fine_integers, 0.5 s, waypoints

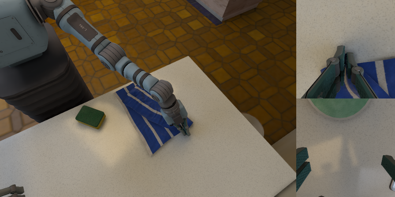R 553 -212 77, 0 0 -100, 0 -100 0, 120. L 636 434 2, 50 22 -84, -13 -94 -32, 2. Camera 758 193 678, -43 25 -87, 52 85 -1
55254,-21199,7732,-31415,6,11,11996,63643,43371,167,-27537,2961,-7145,247

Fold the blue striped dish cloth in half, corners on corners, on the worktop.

55242,-21206,7724,-31419,14,22,12000,63782,43991,-33,-27315,3615,-7052,479
